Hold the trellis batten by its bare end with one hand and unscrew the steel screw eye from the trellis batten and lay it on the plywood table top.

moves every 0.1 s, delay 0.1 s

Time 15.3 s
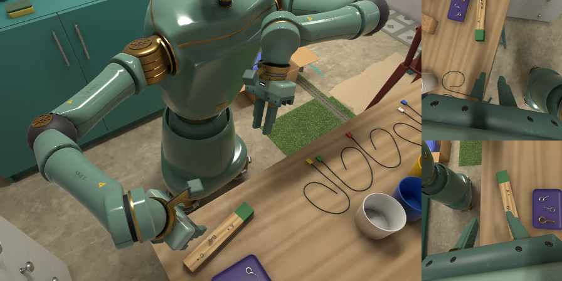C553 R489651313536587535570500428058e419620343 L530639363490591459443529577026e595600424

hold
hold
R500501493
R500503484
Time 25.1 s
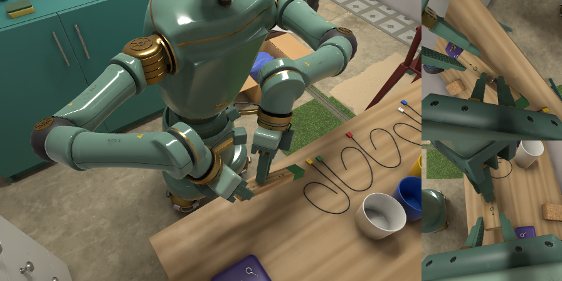C553 R517643326557582510556470423031e420621343 L529646335492591458548540578023e578615411

L499499500497533484500
L499499500498513494500
hold
L500500501500496502500
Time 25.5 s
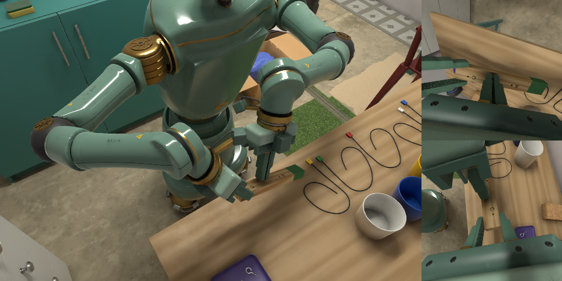C553 R517643326557582510556470423031e420621343 L529646335492591458581530550003e577618410

L500500501502477511500
L500499500504457520500
L500499500505446524500
L499499501505444525500
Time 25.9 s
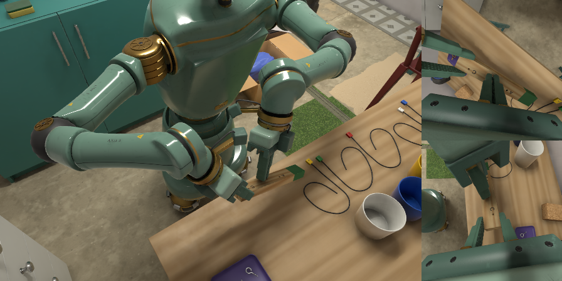C553 R517644326557582510556470423031e420621342 L529646335491591458548540578003e578616411

L500500501505443526500
L500500501505443526500
L500500500505443525500
L500499501505444525500
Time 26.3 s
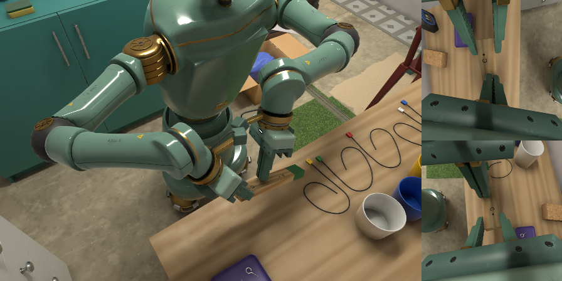C553 R517644326557582510557470423031e420621343 L529646335491591458461535585003e578612412

L500499501505443526500
L500500501505444526500e499485503
L500500500505444526500
L500500500505443525500
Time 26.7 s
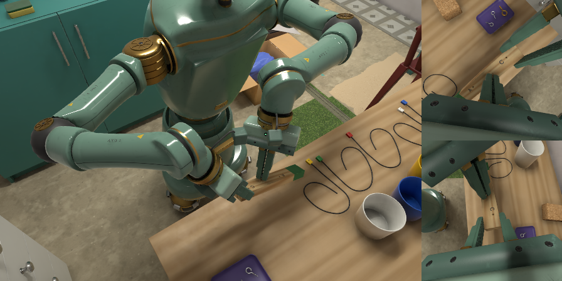C553 R517644326557582510557470423031e420621342 L529646335491591459404503528002e578607413

L500499501505443525500
L500500501504447524500
L500500501502466515500
L500500500501487505500
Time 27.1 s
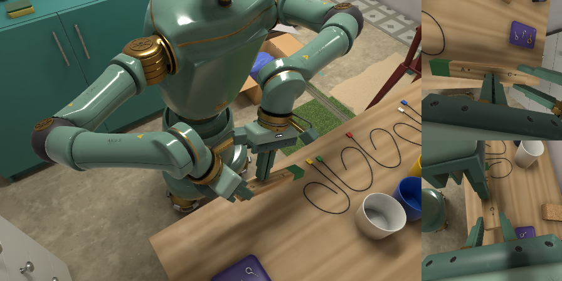C553 R517644326557582510557470423031e420621342 L529646335491591459416471454003e577601414

hold
hold
L500500501500500500520
hold
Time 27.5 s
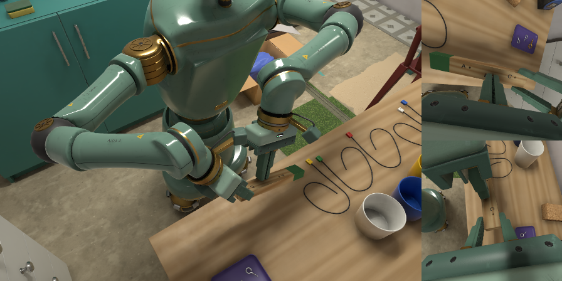C553 R517644326557582510557470423031e420621342 L529646335491591459419470450003e577600414

hold
hold
L500499500499503498500
L500499500497522489500
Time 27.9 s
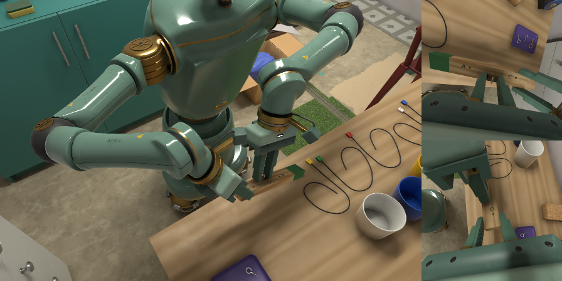C553 R517643326557582510556470423031e420621342 L529646335491591459419470450023e577601414

L500499501496543480500
L499499501496554476500e502511497
L499499501495556475500
L499499500495556474500
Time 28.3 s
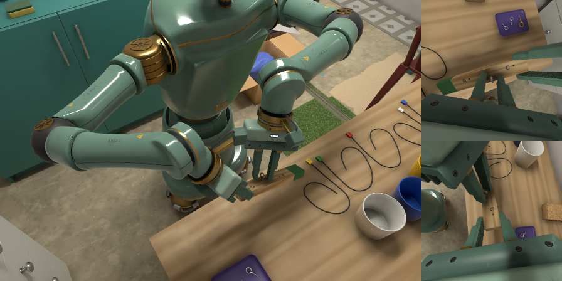C553 R517644326557582510556470423031e420621342 L529646335491591459400494508023e578604414

L500499500495556474500
L500500501495556474500
L500499501495556474500
L500499500495556474500
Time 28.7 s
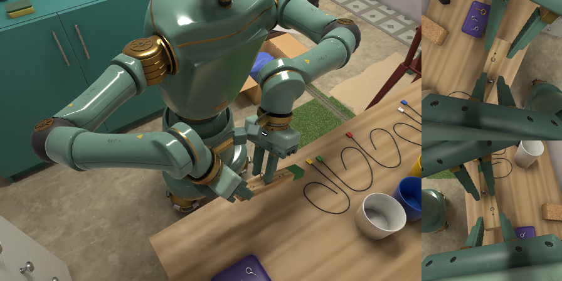C553 R517644326557582510556470423031e420621342 L529646335492591459442529576023e578610412

L499499500495556474500
L500499500495556474500
L500499501495556474500
L500500501495556474500e499508499
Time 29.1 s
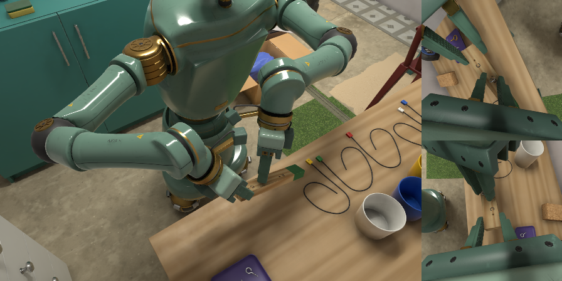C553 R517644326557582510556470423031e420621342 L529646335492591459527542587023e578615411

L499499501495553476478
L499499501497534485500
L499500501499513494500
L500500500
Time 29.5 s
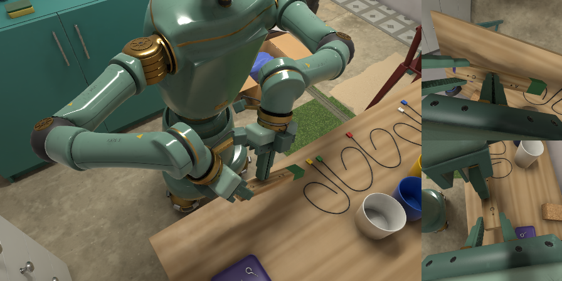C553 R517644326557582510556470423031e420621343 L529646335492591459581531551003e577618410

L500499500500496502500
L500499501501477511500
L500499501503456520500
L500500501505446524500
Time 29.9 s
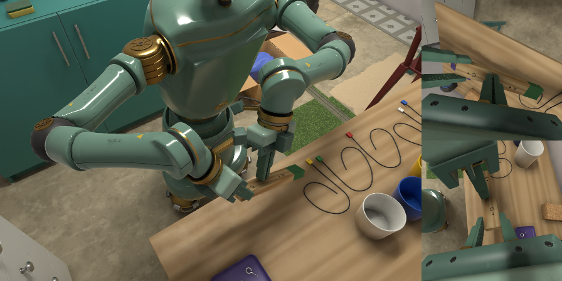C553 R517644326557582510556470423031e420621343 L529646335491590458565537566002e578617410

L499499500505444526500
L499500500505444526500
L500499501505443526500
L500500501505443525500
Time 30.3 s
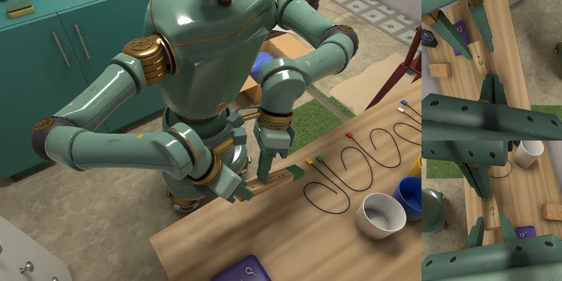C553 R517644326557582510557470423031e420621343 L529646335491590458482540590002e578613411

L500500501505444525500e500486503
L500500500505444526500
L500500500505443526500
L500499501505443526500
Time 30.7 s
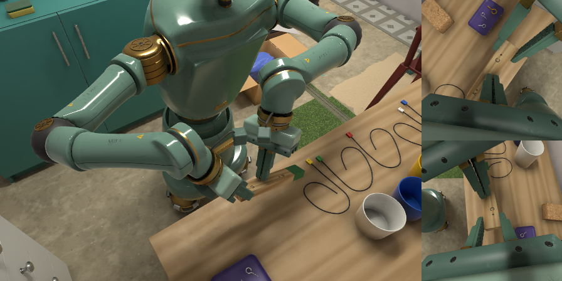C553 R517644326557582510556470423031e420621342 L529646335491590458412513546002e579608413

L500500501505444525500
L500500501505444525500e496485503
L500500500504447524500
L500500500503466515500
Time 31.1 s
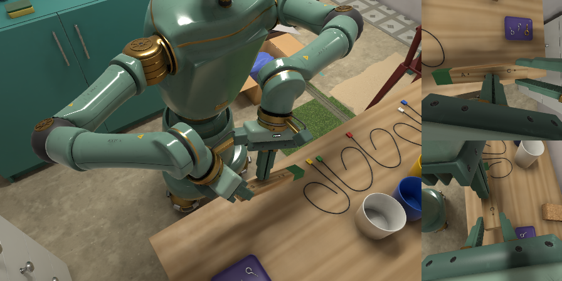C553 R517644326557582510557470423031e420621342 L529646335492591459408477468002e578603414

L500499501501487506520
L500500501
hold
hold
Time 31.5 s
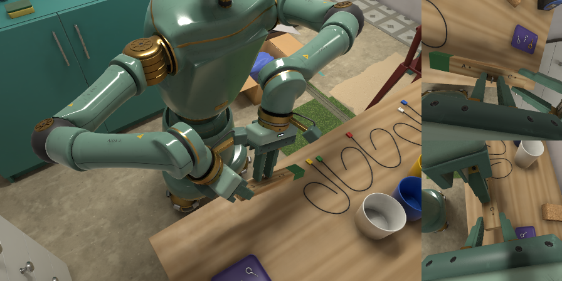C553 R517643326557582510556470423031e420621342 L529646335491591459419469449022e578600415

L500499501499504498500
L500499501498523489500
L500499500496543480500
L499499500495554475500
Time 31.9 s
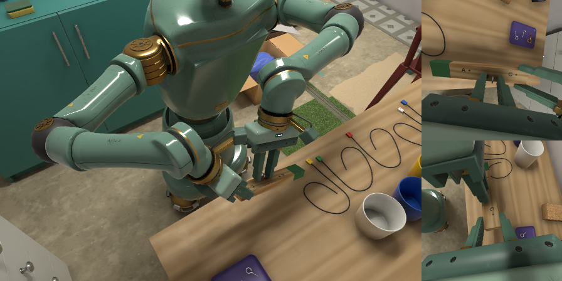C553 R517643326557582510556470423031e420621342 L529646335492591459408477469022e578601414

L499499500495556474500e501512497
L499499501495556474500
L499499501495556475500
L500500500495556474500
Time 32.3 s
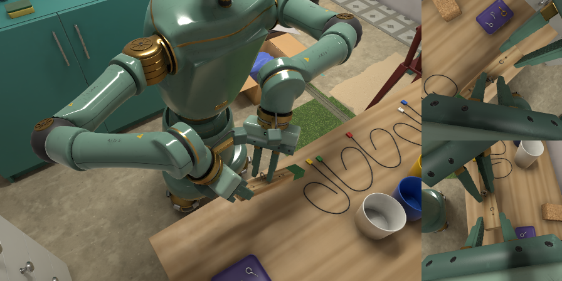C553 R517643326557582510556470423031e420621342 L529646335492591458413513547022e578607413

L500500500495556474500
L499499501495556474500
L500498501495555474500
L500499500495556474500
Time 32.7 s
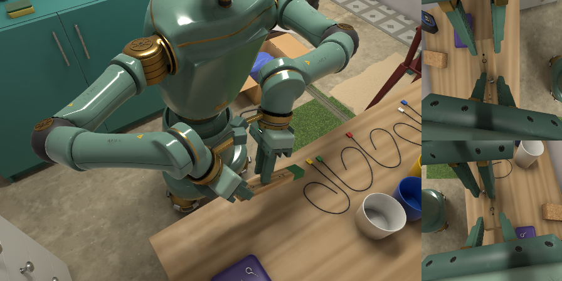C553 R517644326557582510556470423031e420621342 L529646335491591459483540590022e578612411

L500499500495556474500
L500500501495556474500e500508499
L500499501495552476478
L500499500497534485500
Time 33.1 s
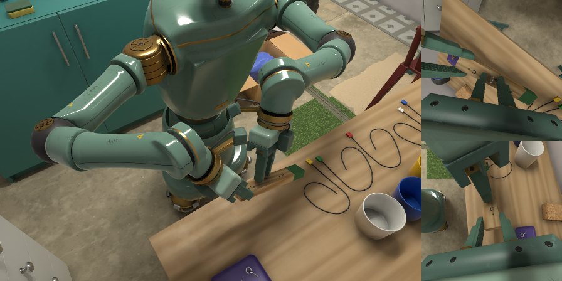C553 R517644326557582510556470423031e420621342 L529646335492591459566536566020e577617410

hold
L499500501499502499500
L499500501500496502500
L499500501502477510500
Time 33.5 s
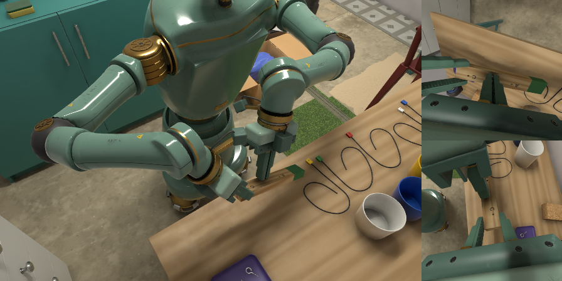C553 R517644326557582510556470423031e420621342 L529646335492590458581531550003e577618410

L500499501504457520500
L500499501505446525500
L500499501505443526500
L499500500505444525500
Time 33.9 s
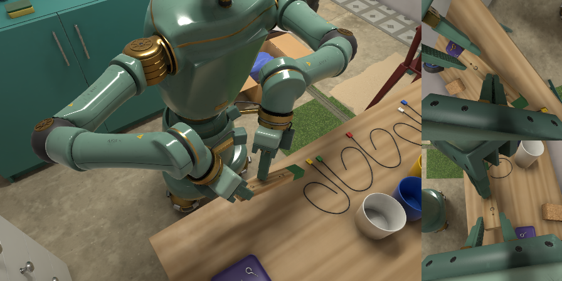C553 R517644326557582510557470423031e420621342 L529646335491591459526542587002e578616411

L499500500505444525500
L500500501505444525500
L500499501505443526500
L500499501505443526500
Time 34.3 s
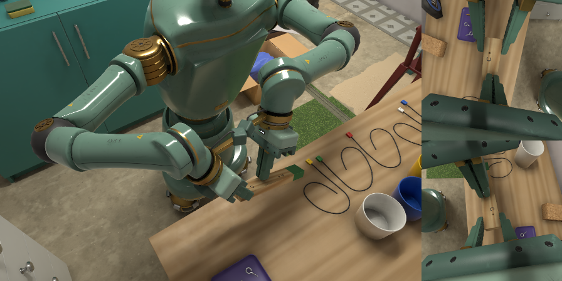C553 R517644326557582510557470423031e420621342 L529646335492591458442529576002e579611412

L499500500505444526500e499485504
L500500500505443526500
L500500501505443525500
L500500501505443525500
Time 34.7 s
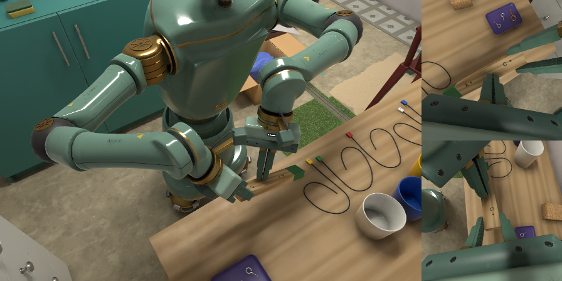C553 R517644326557582510556470423031e420621342 L529645335491591459400494507002e578605413

L500500500504448524500
L500500500502466515500
L500500500501486506500
hold
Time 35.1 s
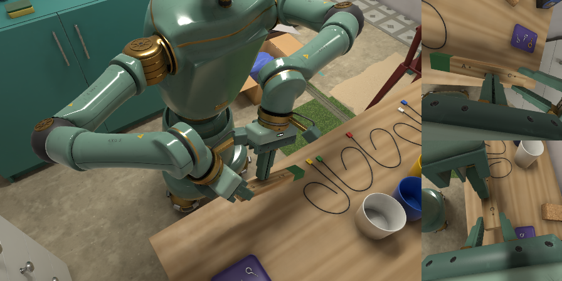C553 R517644326557582509557470423031e420621342 L529645335491591459419469450002e578601415

hold
L500500501500500499520
hold
L500499500
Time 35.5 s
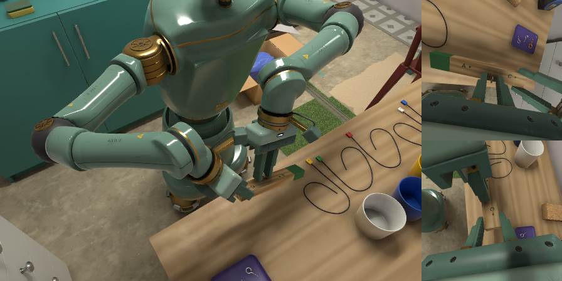C553 R517644326557582510556470423031e420621342 L529646335491591459419469449023e577601415

hold
L500499501499504498500
L500499501497523490500
L500499501496543481500
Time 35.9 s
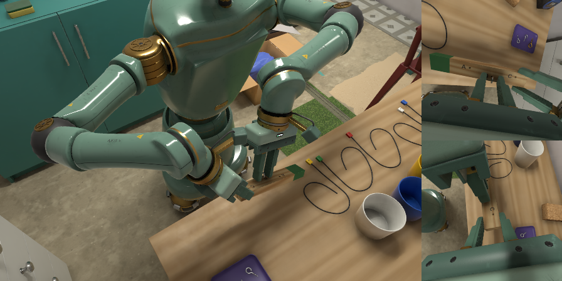C553 R517644326557582510556470423031e420621342 L529645335492591458416471454022e577601414

L499499501496554475500
L499499500495556474500e500512496
L499499500495556474500
L500499501495556474500
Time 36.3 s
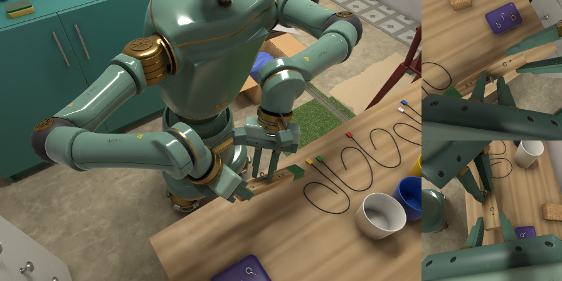C553 R517643326557582510556470423031e420621342 L529645335492591458404504528022e578606413

L500500501495556474500
L499500500495556475500
L499499500495556474500
L500499500495556474500
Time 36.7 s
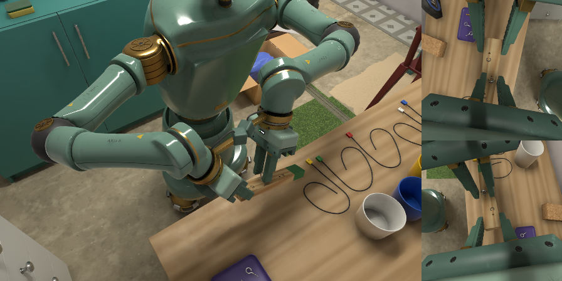C553 R517644326557582510556470423031e420621342 L529646335491591459461535585022e578611412

L500499501495556474500
L500499501495556474500e499508498
L499499501495557474500
L499499500495552476478
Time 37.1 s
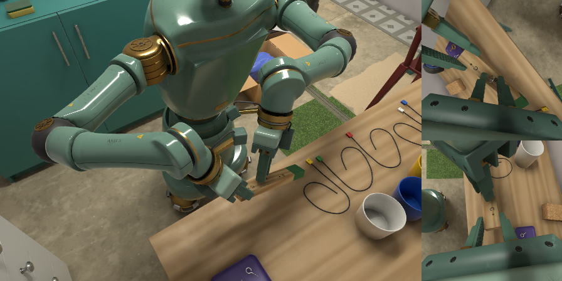C553 R517644326557582510556470423031e420621342 L529645335492591459548540578022e578616411

L500499500497533485500
L500500501498513494500
hold
L499500501500496502500
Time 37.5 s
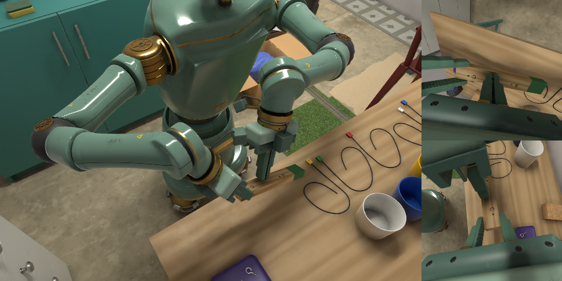C553 R517644326557582510556470423031e420621342 L529646335492590458581531550003e577618410

L499499501502477510500
L500499500504457520500
L500499501505446525500
L500499501505444526500
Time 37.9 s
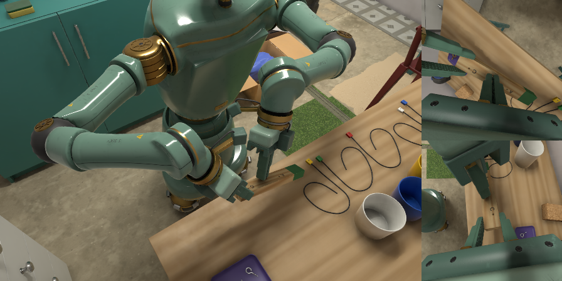C553 R517644326557582510556470423031e420621342 L529646335491591458547540578002e578617410

L499499501505444526500
L499499500505444525500
L500500500505443526500
L500500501505443526500e500486503
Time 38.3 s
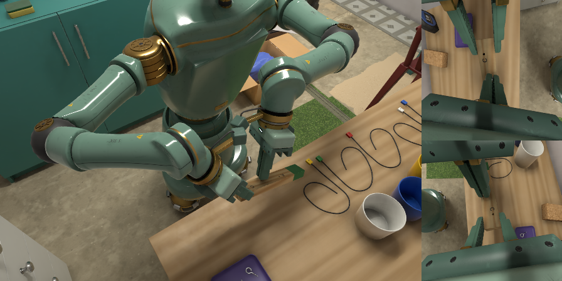C553 R517644326557582510557470423031e420621342 L529645335492591458461535585003e578612411

L500500501505444525500
L500499501505444525500
L500500500505444526500
L500500500505443526500
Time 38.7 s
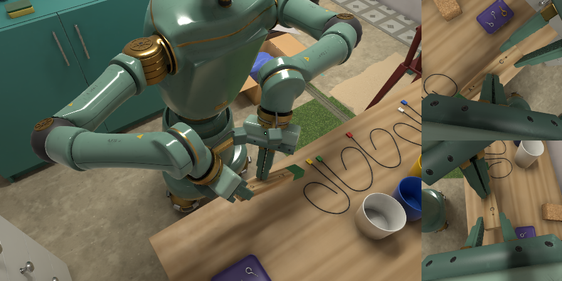C553 R517644326557582510556470423031e420621342 L529645335492591459404504527003e578607413

L500500501505444525500e497484504
L500499501504447523500
L500499501502466515500
L500499500501486506520
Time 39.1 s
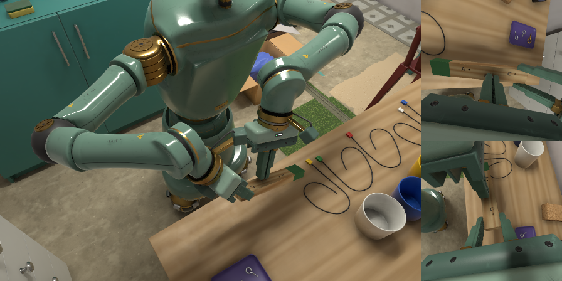C553 R517644326557582510557470423031e420622342 L529645335492591459416471454003e578601414

hold
hold
hold
L500499501499504498500
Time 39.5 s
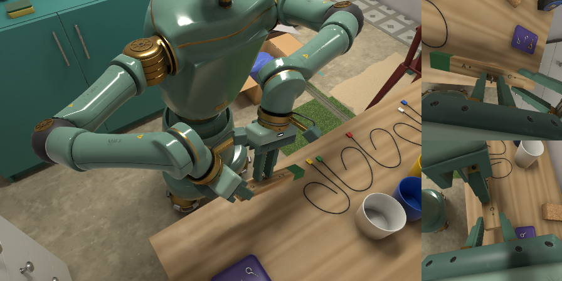C553 R517644326557582510556470423031e420622342 L529645335492591459420469449023e577600415

L500499501498523489500
L500499501496543480500
L499500501495554476500
L500499500495556475500
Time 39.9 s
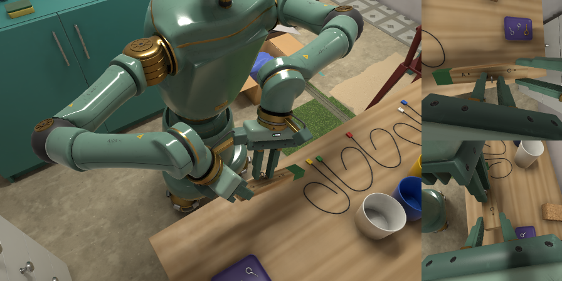C553 R517644326557582510556470423031e420622342 L529645335492591458402485487023e578603414

L499499500495557474500
L499499501495556474500e499509497
L499499501495556474500
L500499501495556474500
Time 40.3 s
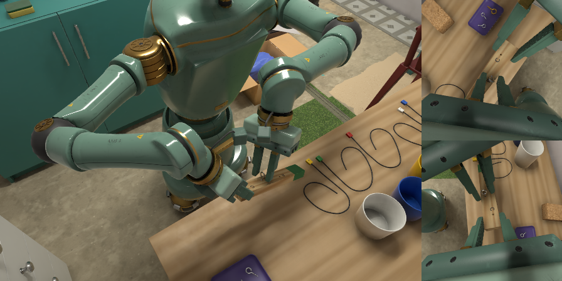C553 R517643326557582510556470423031e420621342 L529645335492591459425522563023e579608412

L500500500495556474500
L500500500495556474500
L500499500495556474500
L500499501495556474500
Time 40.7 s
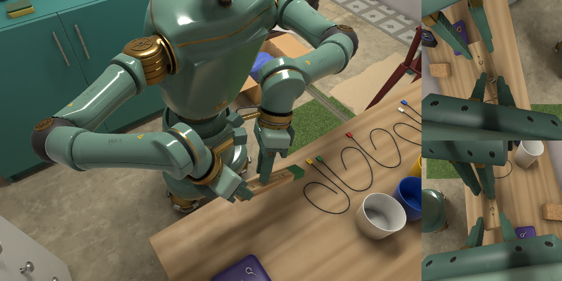C553 R517644326557582510556470423031e420621342 L529645335492591459505542591023e578613411

L500499501495556474500
L499499501495553476478
L499499500496534485500
L499499500498513494500
